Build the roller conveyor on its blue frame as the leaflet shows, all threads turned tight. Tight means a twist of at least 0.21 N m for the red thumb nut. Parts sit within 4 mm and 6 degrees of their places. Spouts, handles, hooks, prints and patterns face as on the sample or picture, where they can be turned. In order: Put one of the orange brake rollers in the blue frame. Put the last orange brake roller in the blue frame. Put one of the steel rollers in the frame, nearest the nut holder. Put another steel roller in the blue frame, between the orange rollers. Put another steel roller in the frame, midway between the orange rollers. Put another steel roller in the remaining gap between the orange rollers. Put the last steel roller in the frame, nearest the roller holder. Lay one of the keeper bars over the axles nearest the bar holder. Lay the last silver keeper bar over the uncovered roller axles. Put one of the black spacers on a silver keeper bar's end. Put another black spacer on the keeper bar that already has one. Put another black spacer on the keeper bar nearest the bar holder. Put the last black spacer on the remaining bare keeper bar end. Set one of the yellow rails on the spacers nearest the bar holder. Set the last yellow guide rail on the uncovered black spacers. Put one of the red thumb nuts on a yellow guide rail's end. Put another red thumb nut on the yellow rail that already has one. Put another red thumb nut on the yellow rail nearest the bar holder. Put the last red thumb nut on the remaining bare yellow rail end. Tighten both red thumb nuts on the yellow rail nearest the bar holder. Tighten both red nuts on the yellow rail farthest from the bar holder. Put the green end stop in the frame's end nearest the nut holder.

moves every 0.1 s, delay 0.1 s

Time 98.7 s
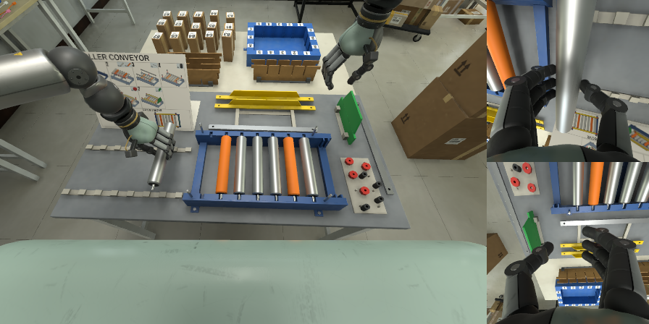C559 R574593378500600500400500500046t500468645i523531646m500531646r477531646e600505308 L437636345522598501402522500035t500527645i523475647m500474647r477474647e372546291 E500560

L551488499500501496500
L549490499500500496500
L543495499e520499523
L533506498e521503521
L524518499500500499500e516510516
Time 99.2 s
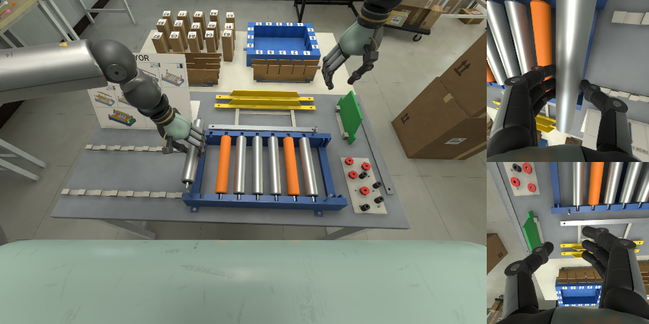C559 R574593377500600500400500500046t500468645i523531646m500531646r477531646e600505307 L463632345527596501404527501035t500527645i523475647m500474647r477474647e383545304 E500560

L515529499e512514512
L507532499
L502523499
L499515498
L500505499
